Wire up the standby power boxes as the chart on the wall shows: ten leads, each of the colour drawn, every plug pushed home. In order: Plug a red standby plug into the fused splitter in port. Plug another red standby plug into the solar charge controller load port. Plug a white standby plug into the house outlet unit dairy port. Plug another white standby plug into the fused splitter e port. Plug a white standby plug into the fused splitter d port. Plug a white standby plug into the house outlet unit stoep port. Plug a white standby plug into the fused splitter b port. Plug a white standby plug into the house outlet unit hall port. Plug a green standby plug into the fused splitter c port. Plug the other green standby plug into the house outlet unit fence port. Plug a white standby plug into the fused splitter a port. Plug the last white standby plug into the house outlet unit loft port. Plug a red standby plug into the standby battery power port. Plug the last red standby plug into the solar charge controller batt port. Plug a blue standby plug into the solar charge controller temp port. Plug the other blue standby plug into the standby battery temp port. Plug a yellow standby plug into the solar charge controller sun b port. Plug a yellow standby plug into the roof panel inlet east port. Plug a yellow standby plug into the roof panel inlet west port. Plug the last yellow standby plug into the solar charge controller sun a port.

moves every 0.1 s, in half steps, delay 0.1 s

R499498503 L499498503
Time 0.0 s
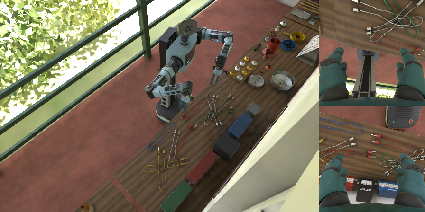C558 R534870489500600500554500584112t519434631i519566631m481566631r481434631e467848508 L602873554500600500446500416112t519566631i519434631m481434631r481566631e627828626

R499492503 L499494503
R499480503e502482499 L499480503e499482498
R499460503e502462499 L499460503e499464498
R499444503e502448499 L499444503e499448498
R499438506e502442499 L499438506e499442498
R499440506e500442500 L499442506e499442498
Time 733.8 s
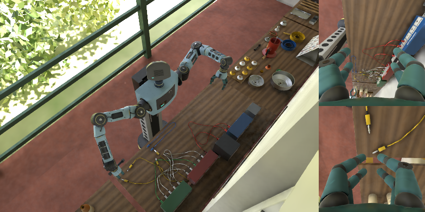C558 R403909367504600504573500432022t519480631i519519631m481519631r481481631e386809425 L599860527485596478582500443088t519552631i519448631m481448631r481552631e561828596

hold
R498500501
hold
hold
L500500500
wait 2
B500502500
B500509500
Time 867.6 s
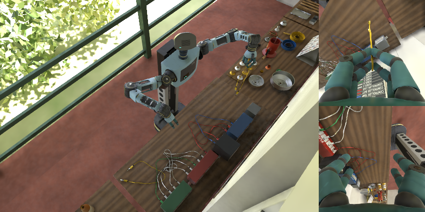C558 R503860447522596516442500581088t519448631i519552631m481552631r481448631e432816487 L655832551502597476599500510000t519504630i519494631m481497630r481507630e638822625

hold
hold
hold
hold
hold
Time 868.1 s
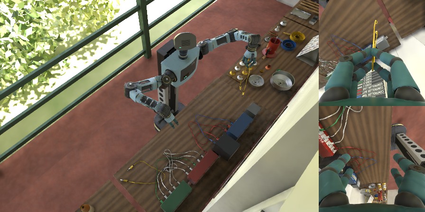C558 R503860447522596516442500581088t519448631i519552631m481552631r481448631e432816487 L655832551502597476599500510000t519504630i519494631m481497630r481507630e638822625

hold
hold
hold
hold
hold
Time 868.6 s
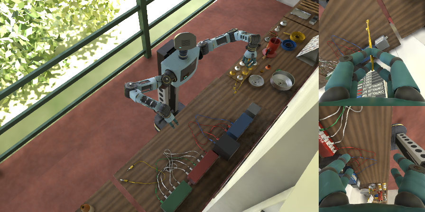C558 R503860447522596516442500581088t519448631i519552631m481552631r481448631e432816487 L655832551502597476599500510000t519504630i519494631m481497630r481507630e638822625

hold
hold
hold
hold
hold
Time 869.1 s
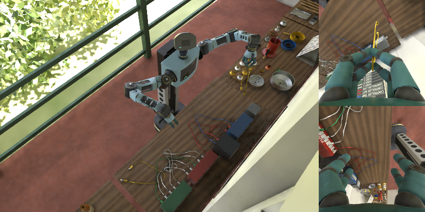C558 R503860447522596516442500581088t519448631i519552631m481552631r481448631e432816487 L655832551502597476599500510000t519504630i519494631m481497630r481507630e638822625

hold
hold
hold
hold
hold
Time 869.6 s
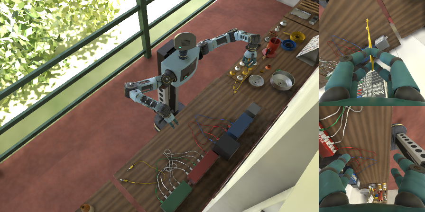C558 R503860447522596516442500581088t519448631i519552631m481552631r481448631e432816487 L655832551502597476599500510000t519504630i519494631m481497630r481507630e638822625

hold
hold
hold
hold
hold
